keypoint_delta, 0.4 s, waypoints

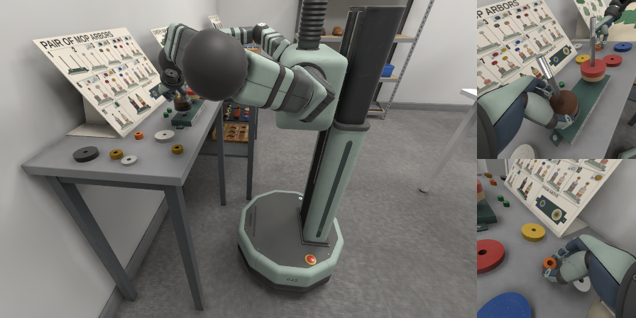R -225 313 1036, 15 87 -48, -95 -1 -32, 11, tips 12 20 104, 13 51 105, 5 37 55, -9 34 49. L -190 253 699, 26 87 42, 86 -1 -52, 32, tips 13 -9 104, 13 -69 105, 5 -38 52, -8 -37 47. Base. Camera 1150, 0 57 82, 100 0 0

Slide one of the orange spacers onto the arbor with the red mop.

R505454478490501497510501504t501511498i502490497m500501498r500501498 L500500498503499498495499502t500502500i500498500m500500501r500500500 B500500500
